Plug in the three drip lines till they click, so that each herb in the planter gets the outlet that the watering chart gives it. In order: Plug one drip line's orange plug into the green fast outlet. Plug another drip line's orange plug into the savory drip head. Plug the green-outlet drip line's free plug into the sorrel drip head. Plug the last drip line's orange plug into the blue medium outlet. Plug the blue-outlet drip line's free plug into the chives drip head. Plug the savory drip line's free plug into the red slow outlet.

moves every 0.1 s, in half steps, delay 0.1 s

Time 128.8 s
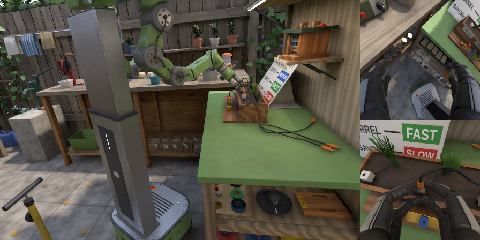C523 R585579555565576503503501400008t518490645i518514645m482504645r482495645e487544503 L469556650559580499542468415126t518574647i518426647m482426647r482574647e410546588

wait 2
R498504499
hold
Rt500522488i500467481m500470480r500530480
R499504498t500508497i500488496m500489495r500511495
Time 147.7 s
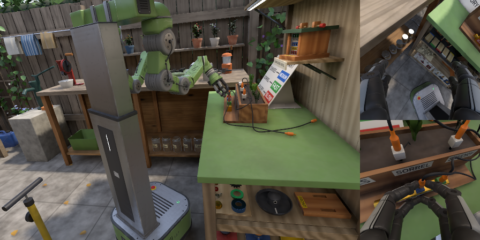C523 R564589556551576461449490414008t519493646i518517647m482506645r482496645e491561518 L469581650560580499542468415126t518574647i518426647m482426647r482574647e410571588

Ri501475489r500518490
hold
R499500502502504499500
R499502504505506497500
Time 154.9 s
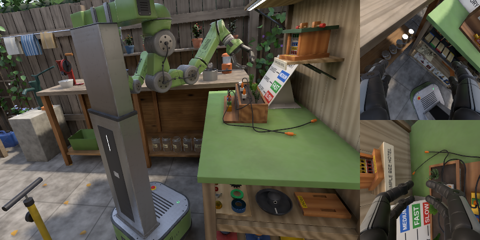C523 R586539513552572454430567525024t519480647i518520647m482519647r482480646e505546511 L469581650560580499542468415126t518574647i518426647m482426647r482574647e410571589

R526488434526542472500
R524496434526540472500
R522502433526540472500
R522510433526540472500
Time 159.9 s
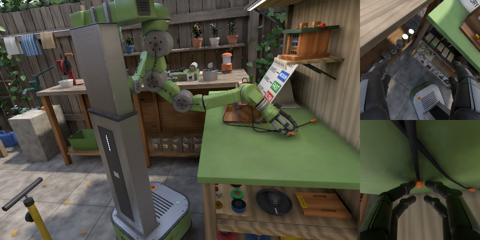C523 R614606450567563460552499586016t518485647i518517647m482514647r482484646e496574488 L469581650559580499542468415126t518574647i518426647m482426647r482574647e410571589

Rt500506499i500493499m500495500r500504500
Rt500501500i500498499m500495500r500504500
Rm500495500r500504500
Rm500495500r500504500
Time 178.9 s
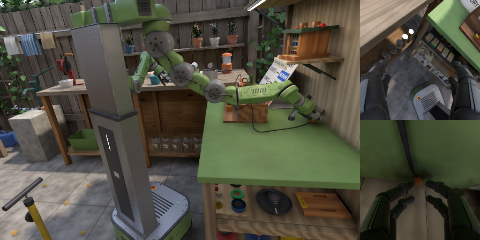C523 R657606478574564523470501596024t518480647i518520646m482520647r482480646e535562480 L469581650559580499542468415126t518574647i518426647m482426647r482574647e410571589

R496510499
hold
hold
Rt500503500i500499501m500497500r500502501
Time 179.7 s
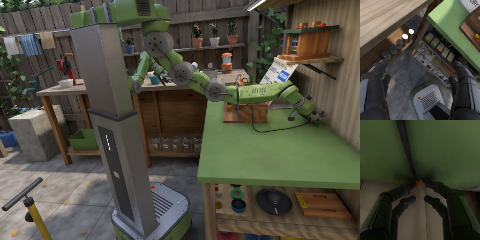C523 R656606479573564522471500596016t518486647i518518647m482515647r482485647e535561480 L469581650560580499542468415126t518574647i518426647m482426647r482574647e410571589

Rt500505500m500494500r500505500
Rt500505500i500494500m500494500r500506500
Rt501500500i500499500m500494500r500506500
Rt500499499m500495499r500506499
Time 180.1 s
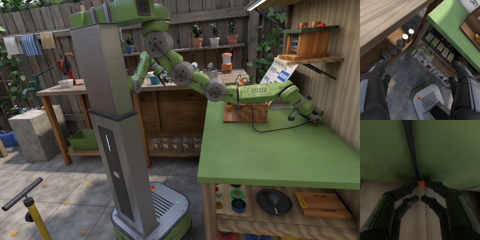C523 R656606478573564522471500596012t518489647i518518648m482508647r482491647e535561480 L469581650560580499542468415126t518574647i518426647m482426647r482574647e410571589

Rt500505498i500492498m500495498r500505498
Rt500512495i500483494m500487493r500512493
Rt500517492i500475489m500480488r500520488
Ri500473488m500479488r500521488
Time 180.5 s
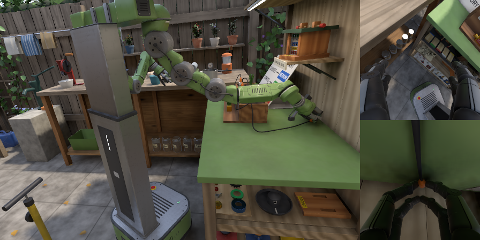C523 R657606479573564522471500596009t518492646i518517647m482505646r482494645e535561480 L469581650560580499542468415126t518574647i518426647m482426647r482574647e410571589

Rt500514493r500520489
Ri500474489
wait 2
R497498497501500498500t500517491i500470485m500476485r500524485
R495486497502500494500t500518491i500469485m500475485r500525485
R492472498501500488500i500468484
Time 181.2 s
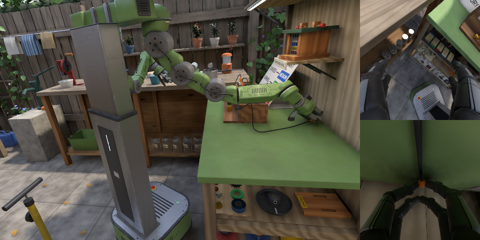C523 R656605478574563523471500596008t518492646i518517647m482505645r482495645e534562480 L469581650559580499542468415126t518574647i518426647m482426647r482574647e410571589

R485464500504500485500t500513494i500476489m500482490r500518490
R466460495t500508497i500484494m500489495r500510495
R447456488t500511495i500481492m500486493r500513493
R430450484t500513494i500478491m500484492r500516492
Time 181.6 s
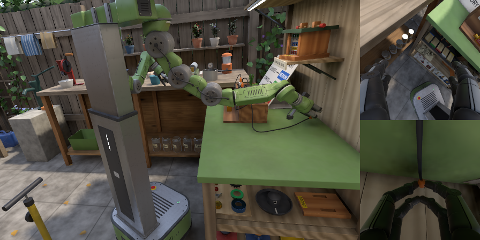C523 R652599477578558523471500596009t518491647i518516647m482505646r482494645e526568480 L469581650559580499542468415126t518574647i518426647m482426647r482574647e410571589

R418448481t500516492i500476489m500481489r500519489
R411448478t500517491i500473487m500478487r500522488
R408450480500498500500t500519490i500471485m500476485r500524486
R409450484498498499500t500520489i500469484m500475484r500525485
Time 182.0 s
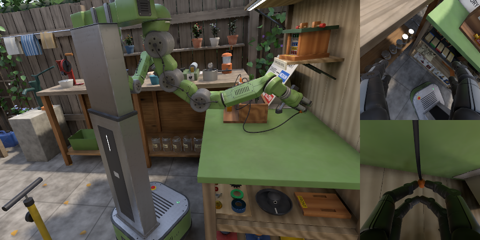C523 R634588473578557523471500596008t518492646i518516647m482505645r482494645e512574480 L469581650559580499542468415126t518574647i518426647m482426647r482574647e410571589

R408448486494496498500
R410446489482492499500m500475485
R411444491469486500500
R413444500463482500500
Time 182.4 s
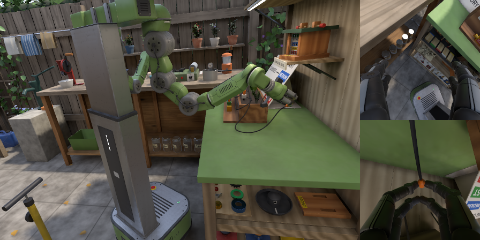C523 R615577470578559520468510594008t518492646i518516647m482504645r482494645e501576482 L469581650559580499542468415126t518574647i518426647m482426647r482574647e411571589

R413444508456482501500
R412446518452480502500
R413448531451476504500
R418454545449474505500
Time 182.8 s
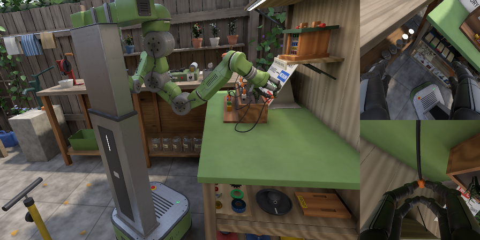C523 R596565473576564511456539580008t518492646i518516647m482504645r482494645e493575486 L469581650559580499542468415126t518574647i518426647m482426647r482574647e411571589

R424458554448474507500
R430464562450474510500
R437470568450472510500
R443476574449470511500
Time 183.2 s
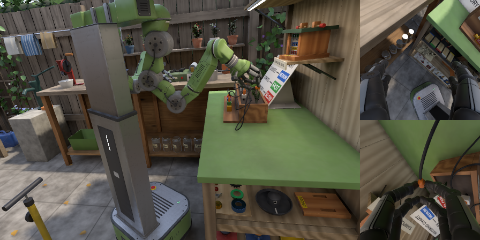C523 R580557485572569499441562551008t518492646i518516647m482504645r482494645e487574491 L469581650559580499542468415126t518574647i518426647m482426647r482574647e411571589

R450482578451470514500
R458488582453472514500e511488528 Le500498500
R465492586452470516500e507482529
R473496588454470519500
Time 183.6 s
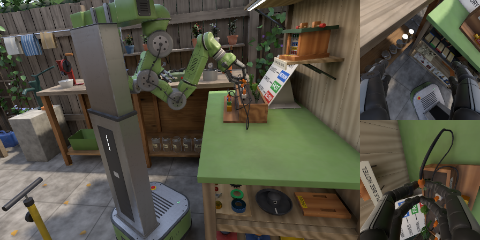C523 R570554502567573488428568513008t518492646i518516647m482504645r482494645e488571497 L469581650559580499542468415126t518574647i518426647m482426647r482574647e410571588

R476502591454470519500
R479508596456468519500
R485510597457468522500t500517491i500472486m500478487r500523487
R491514597458468524500t500519490i500469484m500475485r500525485
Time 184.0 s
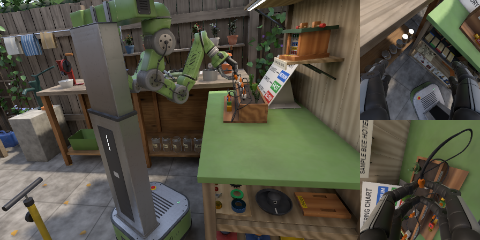C523 R565555521561576476421555474008t518492646i518516647m482504645r482494645e490564505 L469581650559580499542468415126t518574647i518426647m482426647r482574647e410570588

R495518598460468525500t500514494i500477490m500482491r500518491
R499526599462470525500t500516492i500475488m500480489r500520489
R505532599465470524500t500518491i500472486m500477487r500523487
R510536596471472523500t500520489i500469484m500475484r500525485
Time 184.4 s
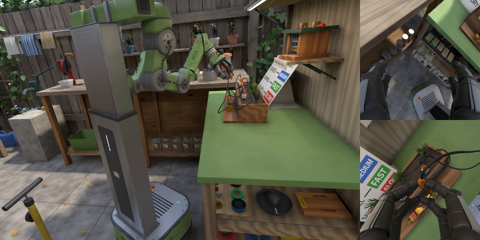C523 R565559543552578465422527443008t518492646i518516647m482505645r482494645e493553516 L469581650559580499542468415126t518574647i518426647m482426647r482574647e410570588

R512542594475474522500
R516550589481480518500
R518556581486486513500m500475485
R517564569494492507500
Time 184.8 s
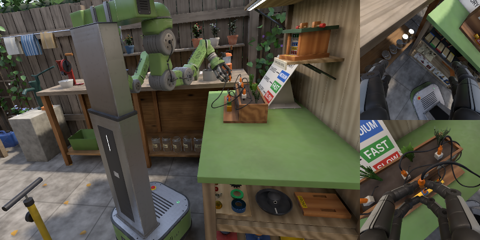C523 R567569562547578457430503428008t518492646i518516647m482504645r482494645e500550531 L469581650559580499542468415126t518574647i518426647m482426647r482574647e410570588

R514568555
R508564531
R503554511504498499500
R502532501
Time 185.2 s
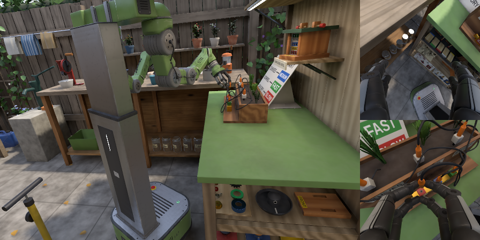C523 R570583573546578457432499427008t518492646i518516647m482504645r482494645e502554536 L469581650559580499542468415126t518574647i518426647m482426647r482574647e410570588

Rt500517492i500473487m500479488r500522488e495468488
Rt500511495i499481492m500487493r500514493
Rt500509496i499484494m500490495r500511495
Rt500511495i499482493m500487494r500513494
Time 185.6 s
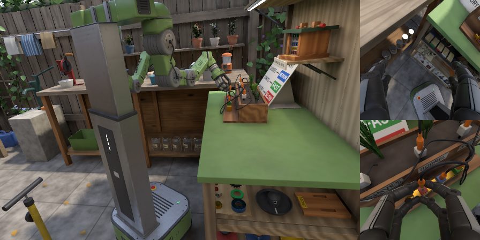C523 R570586573546578458432501426009t518491646i518516647m482505645r482494645e502555535 L469581650559580499542468415126t518574647i518426647m482426647r482574647e410570588

R499504498501500498500t500514493i499477490m500482491r500517491
R497508497499502496500t500515493m500481490r500518490
R495512497498504493500i499476489
R496514499498504491500
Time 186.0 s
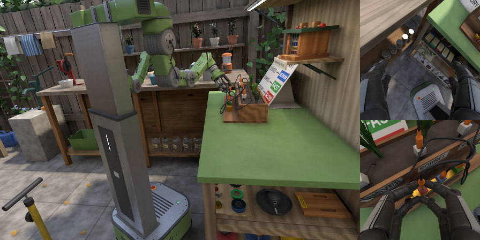C523 R570588573548576457431502427008t518492646i518516647m482505645r482494645e501556535 L469581650559580499542468415126t518574647i518426647m482426647r482574647e410570588

R496514499498504491500i499476489
R496510499i499476489
R496506499499502498500
R499502498
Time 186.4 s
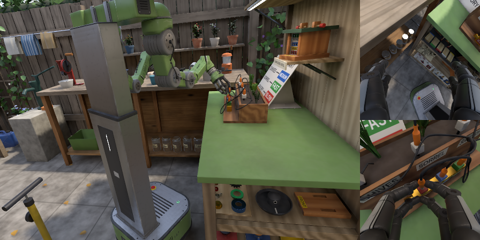C523 R569590573550574455430504429008t518492646i518516647m482505645r482494645e500558535 L469581650559580499542468415126t518574647i518426647m482426647r482574647e410570588

hold
hold
R499502498
R498506499
R498508499
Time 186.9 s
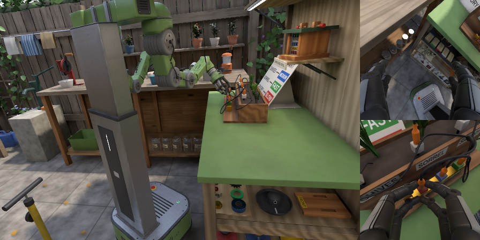C523 R569591573550574454430504429008t518492646i518516647m482505645r482494645e500558536 L469581650559580499542468415126t518574647i518426647m482426647r482574647e410570588

R499510498
R499512498
R499514498t500516492i499474488m500479489r500520489
R499518496502500501500t500519490i499470485m500475485r500525486
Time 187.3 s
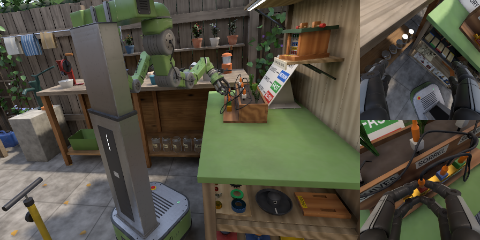C523 R569592573551573454430504429008t519492646i518516647m482505645r482494645e500558536 L469581650560580499542468415126t518574647i518426647m482426647r482574647e410570588

R501518496t500522488i499466482m500472482r500528482
Rt500524486i499462478m500468478r500532479
Rt499527484i500459474m500465474r500535475
R503516495t499529481i500456470m500462470r500538471
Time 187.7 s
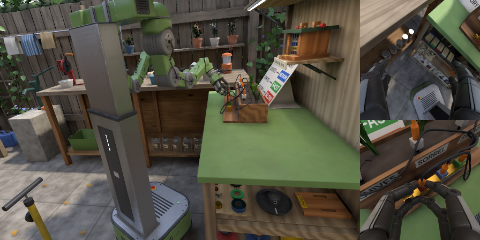C523 R569592574551573454430505429007t519493646i518516646m482504645r482495645e500559536 L469581650560580499542468415126t518574647i518426647m482426647r482574647e410570588

hold
Ri500456471
R502512494t499528482
R502508494
R503500495
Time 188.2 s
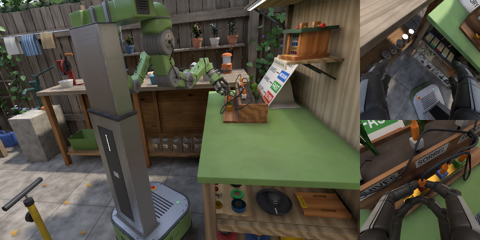C523 R569592574551573454430505429007t519493645i518516646m482504645r482495645e500559536 L469581650560580499542468415126t518574647i518426647m482426647r482574647e410570588

R503494495
R502490494
R499488496t500526484i500458474m500465474r500535475
Rt500520489i500466481m500472482r500528482
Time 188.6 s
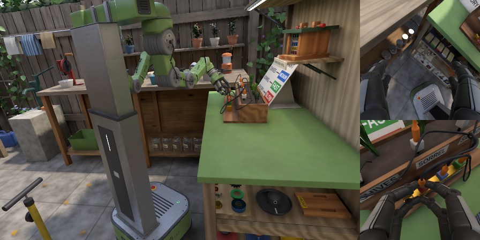C523 R569591573550574455430504429007t518493645i518516646m482504645r482495645e500558535 L469581650559580499542468415126t518574647i518426647m482426647r482574647e410570588

Rt500514493i500474488m500480489r500520489
Rt500513494i500476489m500482490r500518490
Rr500518491
Ri500477490
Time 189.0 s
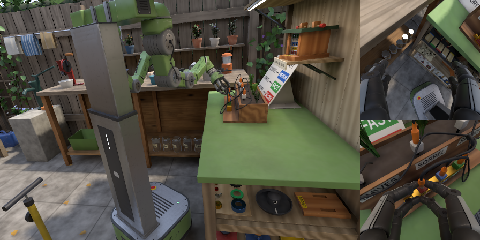C523 R569590573550574455430505429008t518491646i518516646m482505645r482494645e500558535 L469581650560580499542468415126t518574647i518426647m482426647r482574647e410570588

R498500499505500505500
R498502499508502508500
R498500499
R498498499501500502500
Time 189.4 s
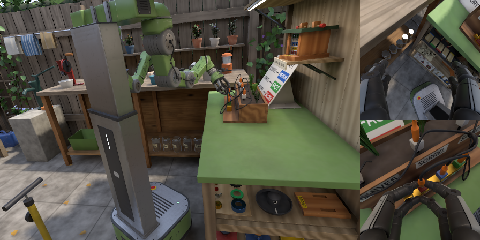C523 R569591573547577457429504430008t518491646i518516647m482505645r482494645e500557535 L469581650560580499542468415126t518574647i518426647m482426647r482574647e410570588

hold
hold
R499502498
R499504498502500501500
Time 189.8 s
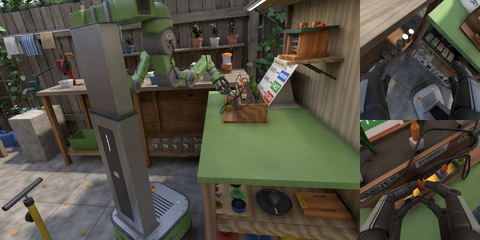C523 R569591574547577457429504430008t518491646i518516647m482505645r482494645e500557535 L469581650559580499542468415126t518574647i518426647m482426647r482574647e410570588

R499506496
R501508496
R501512498
R499514498t500518491i500472487m500478487r500523487
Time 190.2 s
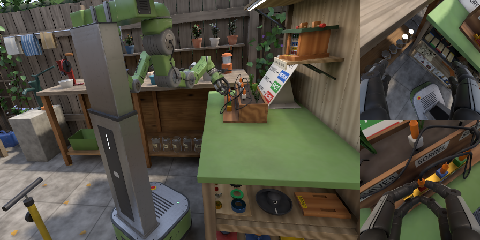C523 R569592573547577457429505430008t518491646i518516647m482505645r482494645e500558535 L469581650560580499542468415126t518574647i518426647m482426647r482574647e410570588

R499514498t500521489i500468483m500474483r500527483
R501512498t500524487i500464480m500470480r500530480
Rt500526484i500461476m500467476r500533476
Rt500528482i500458472m500464472r500536473
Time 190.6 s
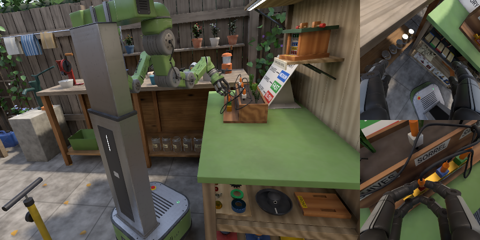C523 R568593574547577457429505430007t519492646i518516646m482504645r482495645e500558535 L469581650560580499542468415126t518574647i518426647m482426647r482574647e410570588

Rt500529481i500456470m500462470r500538471
Ri500456471
R501510496
R501514496
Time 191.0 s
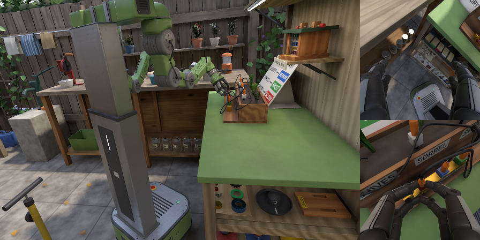C523 R569593574547577457429505430007t519493645i518516646m482504645r482495645e500558535 L469581650560580499542468415126t518574647i518426647m482426647r482574647e410570588

R503518497
R503524497
R503530495
R505532495
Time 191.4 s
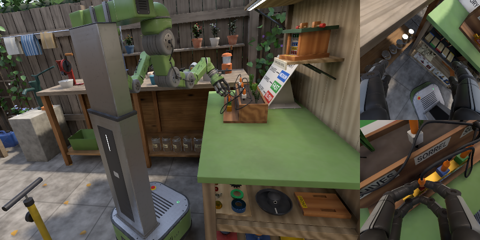C523 R569595574548577457429505430007t519493645i518516646m482504645r482495645e500558535 L469581650560580499542468415126t518574647i518426647m482426647r482574647e410570588

R503530495
R503530495
hold
R504520493
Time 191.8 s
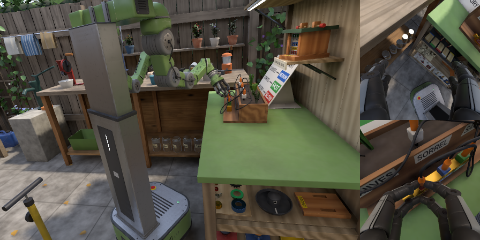C523 R568595574548576457429505430005t519494645i518515645m482504645r482495645e501559535 L468581650560580499542468415126t518574647i518426647m482426647r482574647e410570588

R504514493
R502508492
R502504492
R502504492
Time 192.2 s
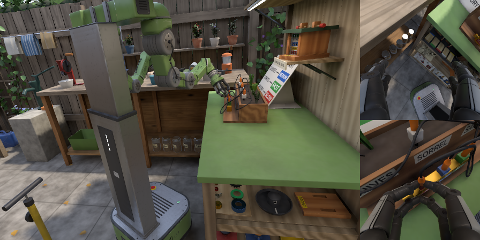C523 R568595574547577457429504430005t519494645i518515645m482504645r482495645e500559535 L469581650560580499542468415126t518574647i518426647m482426647r482574647e410570588

hold
hold
R502500492
R502496492
R502494492
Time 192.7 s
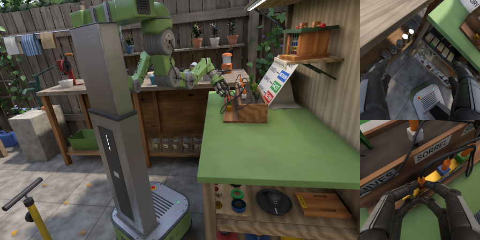C523 R568595574547577457429504430005t519493645i518514645m482504645r482495645e500559535 L469581650560580499542468415126t518574647i518426647m482426647r482574647e410570588

R502496492
R502502494
R502506494
hold
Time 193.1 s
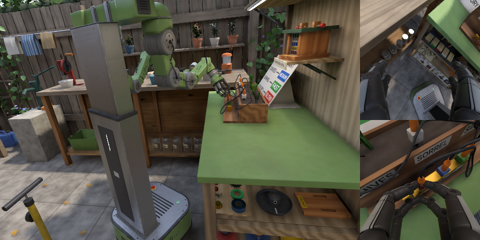C523 R568595574547578458429504430005t519493645i518514645m482504645r482495645e500559534 L469581650560580499542468415126t518574647i518426647m482426647r482574647e410570588

hold
hold
R501500498
hold
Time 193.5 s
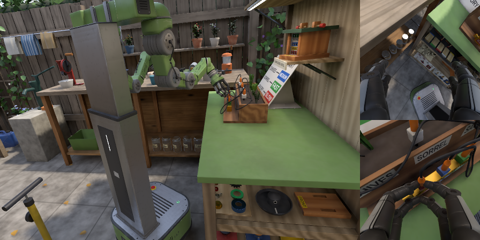C523 R568595574547577457429504430005t519493645i518514645m482504645r482495645e500558535 L469581650560580499542468415126t518574647i518426647m482426647r482574647e410570588

R501500496
hold
R501498498
hold
Rm500463470r500537471
Rm500464470r500536471
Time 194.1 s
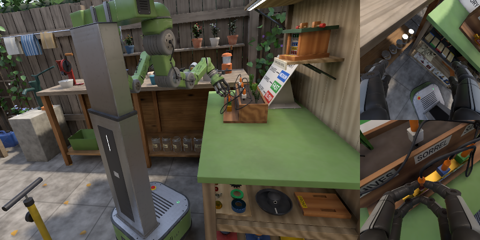C523 R568595574547578457429504430005t519494645i518515645m482504644r482495644e500558535 L469581650560580499542468415126t518574647i518426647m482426647r482574647e410570588

Ri500458472m500465471r500535471
hold
Rm500466471r500534472
Rm500467472r500533473
Rt500523486i500464479m500474479r500526479
Rt500509495i500485494m500492494r500507494
Rt500499500i500500501m500506501r500494501
Rt500499500i500501500m500507502r500493502
Rt500499500i500501500m500507502r500493502
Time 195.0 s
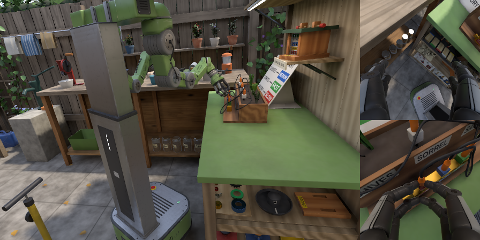C523 R568595574547578457429504430010t519491646i518517647m482508643r482491643e500558535 L469581650560580499542468415126t518574647i518426647m482426647r482574647e410570588

Rt500498500i500501499
Rt500494500i500504499m500506501r500494501
Rt500488501i500511500m500512502r500489502
R499500498t500483501i500517500m500517502r500484502
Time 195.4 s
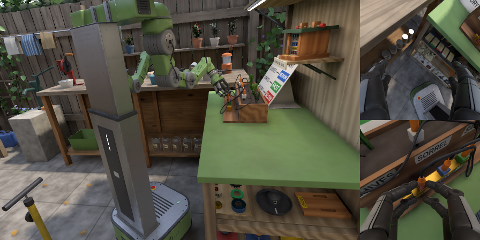C523 R569595574547578457429504430027t519482646i518525646m482519646r482481645e500558535 L469581650559580499542468415126t518574647i518426647m482426647r482574647e410570588

Rt500483500i500517500m500518501r500480502
Rt500488500i500509500r500487501
Ri500502500
Ri500498500m500502500r500499500
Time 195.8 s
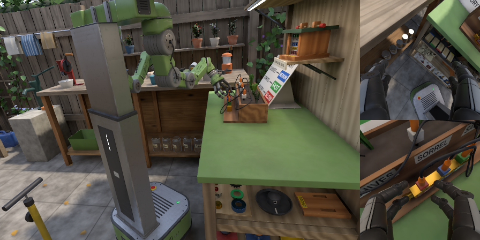C523 R568595574547578458429504430053t519467646i518536646m482534646r482466647e500558535 L469581650559580499542468415126t518574647i518426647m482426647r482574647e410570588

R499498498i500497500
R497496497
R492486500
R488474507m500499500r500501500
R481454516
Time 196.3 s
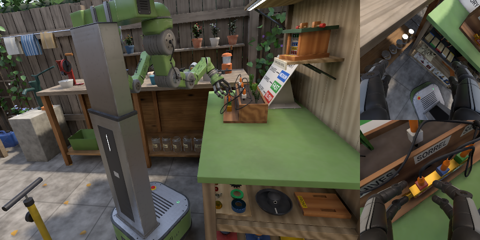C523 R567593574547578458429504430051t519467646i518534646m482534646r482466646e500557535 L469581650559580499542468415126t518574647i518426647m482426647r482574647e410570588

R476436521
R474424522
R472422520
R471422517
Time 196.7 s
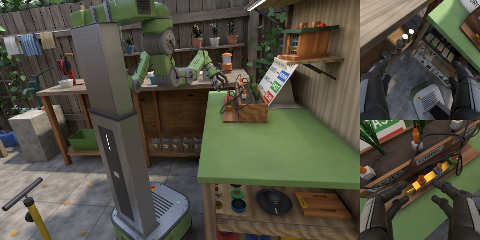C523 R562579579547578458429505430051t519467646i518534646m482533646r482467646e499548539 L469581650559580499542468415126t518574647i518426647m482426647r482574647e410570588

R469422517
R469422515
R468424512
R469430508
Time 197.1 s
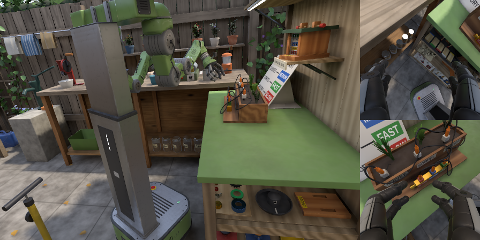C523 R556563583547577458429505430051t519467646i518534646m482533646r482467646e496532541 L469581650559580499542468415126t518574647i518426647m482426647r482574647e410570588

R476442506500500500500
R487466503
hold
hold
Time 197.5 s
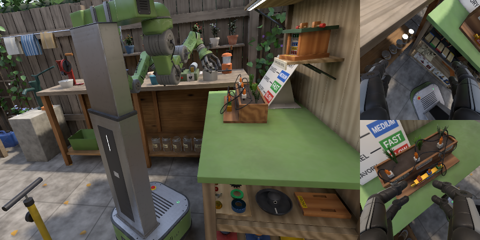C523 R551553585547577458429505429051t519467646i518534646m482533646r482467646e494522541 L469581650560580499542468415126t518574647i518426647m482426647r482574647e410570588

hold
hold
hold
hold
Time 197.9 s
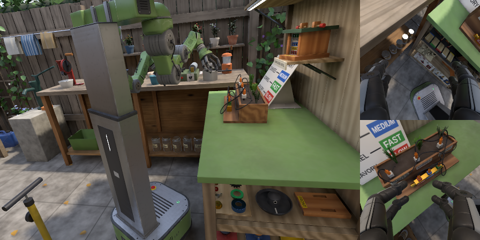C523 R552553585547577458429505430051t519467646i518534646m482533646r482467646e494522541 L469581650559580499542468415126t518574647i518426647m482426647r482574647e410570588

hold
hold
hold
hold
